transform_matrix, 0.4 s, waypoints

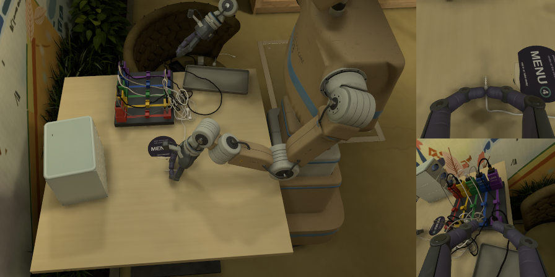R 481 -178 133, 74 34 -58, 8 -90 -42, 22, tips 0 -19 146, 0 19 147. L 517 246 5, 50 2 -87, 3 -100 0, 0, tips 0 9 130, 0 -8 130. Base. Camera 429 899 1124, -3 -57 -82, -100 4 1
right matrix: 0.662 0.085 0.745 0.481 -0.262 -0.905 0.336 -0.178 0.702 -0.417 -0.577 0.133; gripper: 0.022; thumb: 0.000 -0.019 0.146; index: 0.000 0.019 0.147
left matrix: 0.867 0.028 0.498 0.517 0.023 -1.000 0.015 0.246 0.498 -0.002 -0.867 0.005; gripper: 0.000; thumb: 0.000 0.009 0.130; index: 0.000 -0.008 0.130
base: 0.000 0.000 0.000

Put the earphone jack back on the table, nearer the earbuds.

right matrix: 0.662 0.085 0.745 0.481 -0.261 -0.905 0.336 -0.178 0.702 -0.417 -0.577 0.133; index: 0.000 0.020 0.146
left matrix: 0.866 0.027 0.499 0.513 0.022 -1.000 0.016 0.245 0.499 -0.002 -0.866 0.019; thumb: 0.000 -0.003 0.122; index: 0.000 0.010 0.118
